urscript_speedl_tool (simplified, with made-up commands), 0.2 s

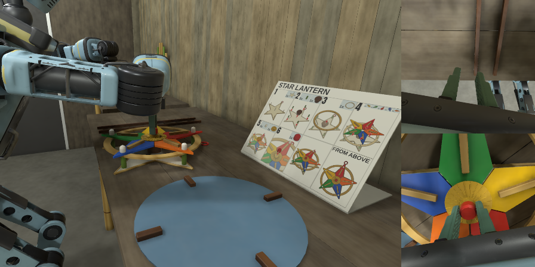R -163 251 831, 0 100 0, -5 0 100, 28. L -424 180 1169, -1 100 0, 25 0 -97, 28. Base. Camera 338, 1 30 95, 100 -3 0

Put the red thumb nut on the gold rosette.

right: speedl(in_tool([0.000, 0.003, 0.000, 0.02, 0.04, 2.21]), a=5)
right: rq_move(255)
left: speedl(in_tool([0.000, 0.000, 0.000, 0.00, 0.00, 0.00]), a=5)
left: rq_move(191)
set_base([0.000, 0.000, 0.00])
